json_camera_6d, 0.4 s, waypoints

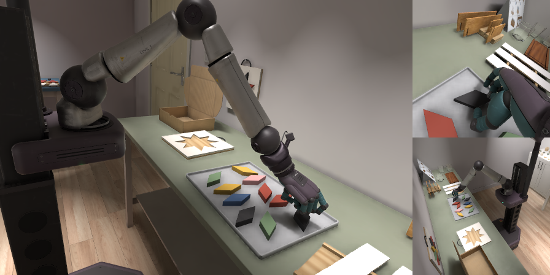R 275 203 717, 10 84 54, 78 27 -57, 31, tips 16 15 108, 16 79 109, 6 43 74, -10 40 66, -21 40 60. Base. Camera 465, 8 -93 -35
{"arm": {"position": [0.275, 0.203, 0.717], "rotation": [0.624, -0.475, 0.621, 0.775, 0.274, -0.570], "gripper": 0.031, "thumb": [0.016, 0.015, 0.108], "index": [0.016, 0.079, 0.109], "middle": [0.006, 0.043, 0.074], "ring": [-0.010, 0.040, 0.066], "little": [-0.021, 0.040, 0.060]}, "base": [0.000, 0.000, 0.000]}

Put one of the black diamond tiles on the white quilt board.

{"arm": {"position": [0.279, 0.236, 0.728], "rotation": [0.624, -0.475, 0.621, 0.775, 0.274, -0.570], "gripper": 0.031, "thumb": [0.016, 0.015, 0.108], "index": [0.016, 0.079, 0.109], "middle": [0.006, 0.043, 0.074], "ring": [-0.010, 0.040, 0.066], "little": [-0.021, 0.039, 0.060]}, "base": [0.000, 0.000, 0.000]}
